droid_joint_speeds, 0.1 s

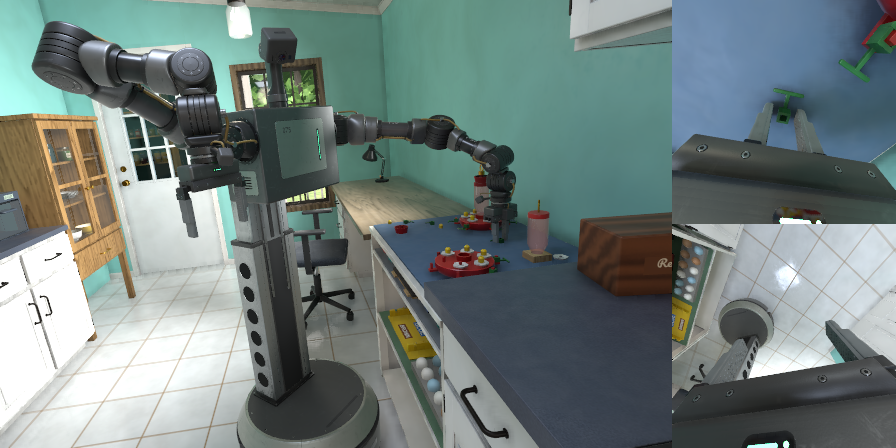R joints -2 120 8 135 -72 24 141, 316 -471 309, 0 0 -100, 0 -100 0, 110. L joints 85 38 -118 54 -61 14 80, 599 475 25, 0 0 -100, 51 86 0, 31. Torso joints 767. Base. Camera 970 -914 481, -61 75 -25, 79 60 -10

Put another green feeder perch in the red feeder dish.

[0.00, 0.00, 0.00, 0.00, 0.00, 0.00, 0.00, 0.00, -0.01, -0.02, -0.01, -0.04, 0.00, 0.02, -0.01, 0.93, 0.000, 0.000, 0.000, 0.00]
